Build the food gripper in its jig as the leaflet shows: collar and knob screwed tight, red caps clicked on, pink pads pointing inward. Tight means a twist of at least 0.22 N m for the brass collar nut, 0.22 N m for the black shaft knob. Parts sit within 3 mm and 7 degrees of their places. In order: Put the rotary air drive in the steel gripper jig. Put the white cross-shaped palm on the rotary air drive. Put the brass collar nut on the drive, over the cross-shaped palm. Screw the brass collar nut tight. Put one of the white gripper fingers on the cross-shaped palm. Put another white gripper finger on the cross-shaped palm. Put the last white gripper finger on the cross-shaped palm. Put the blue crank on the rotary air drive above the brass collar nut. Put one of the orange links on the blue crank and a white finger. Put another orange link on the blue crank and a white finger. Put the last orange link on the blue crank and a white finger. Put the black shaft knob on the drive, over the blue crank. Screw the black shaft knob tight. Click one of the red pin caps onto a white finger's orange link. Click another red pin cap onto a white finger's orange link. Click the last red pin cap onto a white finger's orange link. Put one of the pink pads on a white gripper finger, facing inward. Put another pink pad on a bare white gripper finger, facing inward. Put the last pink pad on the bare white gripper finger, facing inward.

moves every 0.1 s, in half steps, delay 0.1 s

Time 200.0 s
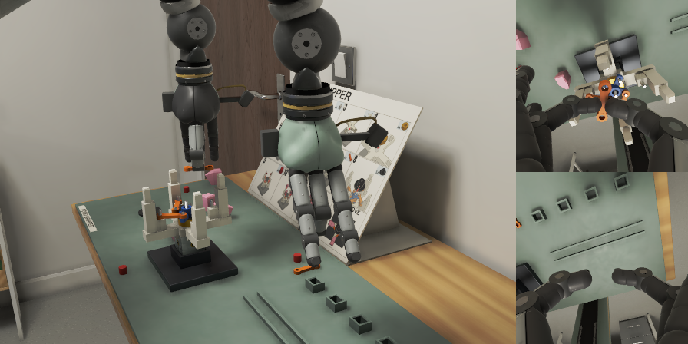C519 R512576411500600501516500401020t500480629i523601631m500518630r477602629e485479347 L472576474499600499503500400002t500512629i523422645m500492631r477421645e426474526

L497540501
L497532501
L497520501
L497506501
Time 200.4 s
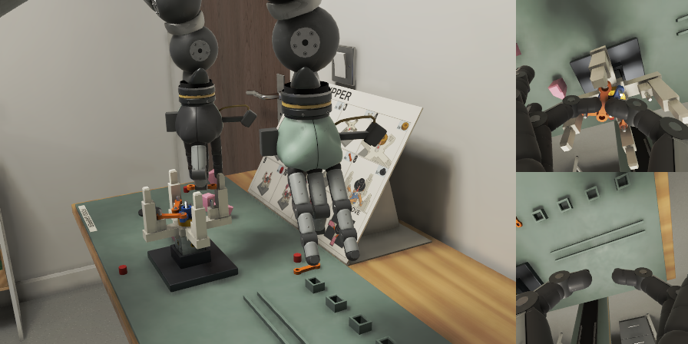C519 R512576411500600500516500401020t500480629i523601631m500518630r477602629e484479347 L472584473500600499502499400002t500512629i523422645m500492630r477421645e429479526

hold
L496500500
L497500501
hold
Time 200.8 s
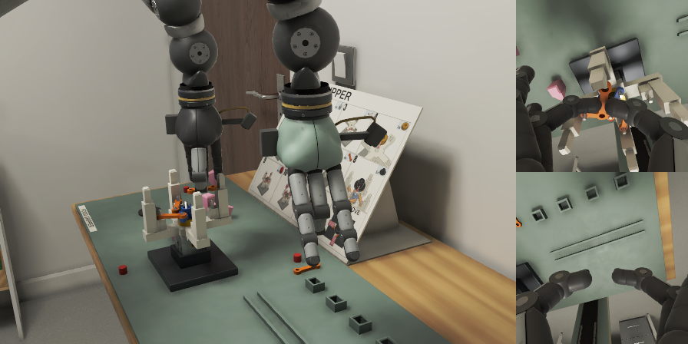C519 R512576411500600501516500401020t500480629i523601631m500518630r477602629e484479347 L472584473500600499502499400002t500512629i523422645m500492630r477421645e429480526

hold
hold
L496506500499502511500
L494514499500504520500
L496516500499504515500
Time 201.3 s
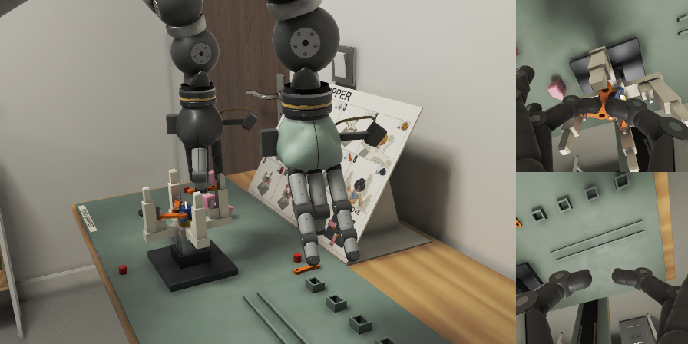C519 R512576411500600500516500401020t500480629i523601631m500518630r477602629e485479347 L472585473497600499501499400002t500512629i523422645m500492631r477421645e430481525

L497510501
L497506501
L495506502
L495506502
